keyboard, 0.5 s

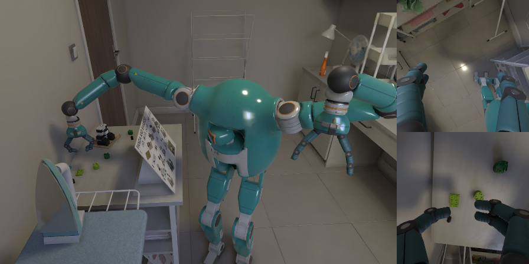R -596 760 1153, 2 100 -1, 95 -1 31, 39, tips 0 -29 129, 12 27 130, -12 27 130. L 350 466 642, -10 98 -20, -89 0 45, 126, tips 0 75 145, 12 -74 147, -12 -74 147. Base. Camera 1618, 0 49 87, 100 1 0

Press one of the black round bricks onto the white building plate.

R> a7 f49 s99 q12
